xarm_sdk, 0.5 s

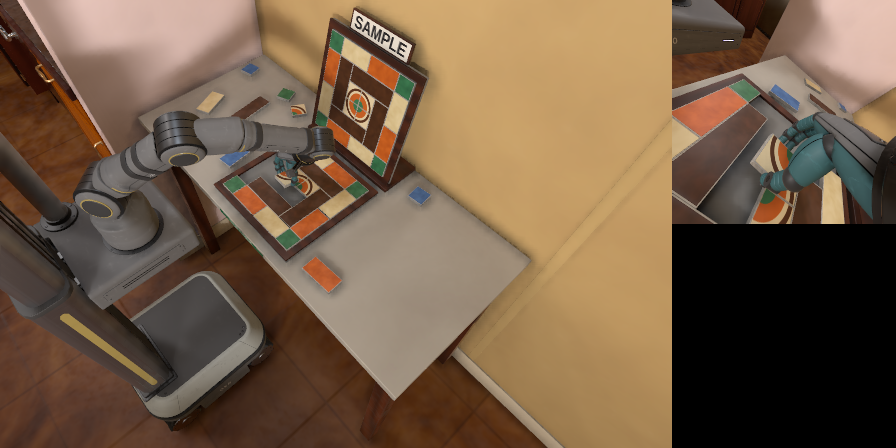R 450 -130 53, -14 0 -99, 5 100 0, 43, tips 13 10 105, 18 65 105, 3 66 105. Base. Camera 25 -777 960, 38 40 -83, 73 -68 1
arm.set_servo_cartesian([450.4, -129.7, 52.9, -179.8, -8.1, 177.3])
arm.set_gripper_position(454)
arm.move_thumb(12.9, 9.8, 104.5)
arm.move_index(18.0, 65.4, 105.3)
arm.move_middle(2.9, 65.6, 105.4)
base.move(0.0, 0.0, 0.0)

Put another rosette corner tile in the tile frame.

arm.set_servo_cartesian([436.3, -175.4, 49.3, -180.2, -8.8, 178.8])
arm.set_gripper_position(299)
arm.move_thumb(13.2, 22.0, 103.4)
arm.move_index(17.5, 58.4, 104.1)
arm.move_middle(3.1, 60.5, 104.5)
base.move(0.2, 0.0, 0.0)
